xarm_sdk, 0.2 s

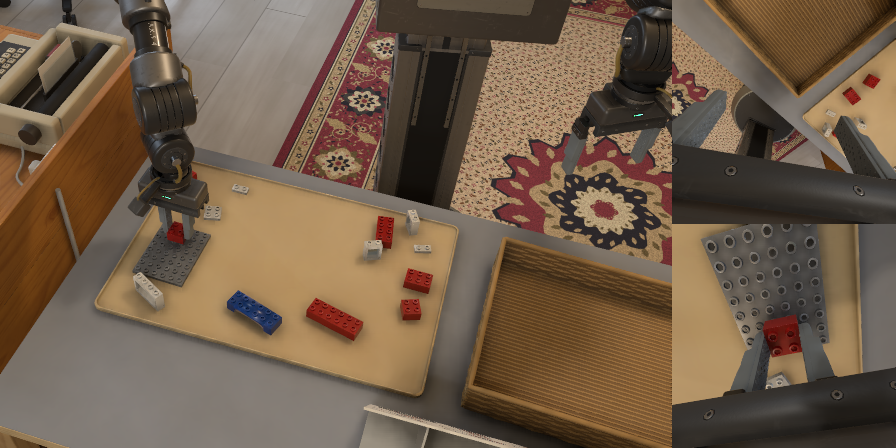R 472 -519 43, 0 0 -100, -28 -96 1, 30. L 527 161 333, 0 0 -100, 31 -95 0, 110. Camera 1373 -275 1087, -67 3 -74, -3 100 7
right.set_servo_cartesian([471.9, -518.6, 43.3, 179.7, 0.2, -16.1])
right.set_gripper_position(234)
left.set_servo_cartesian([527.2, 160.8, 333.0, 179.9, 0.0, 17.8])
left.set_gripper_position(850)

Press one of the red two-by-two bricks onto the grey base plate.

right.set_servo_cartesian([471.8, -517.6, 38.9, 180.0, -0.1, -15.6])
right.set_gripper_position(146)
left.set_servo_cartesian([527.3, 161.0, 332.9, 179.9, 0.0, 17.8])
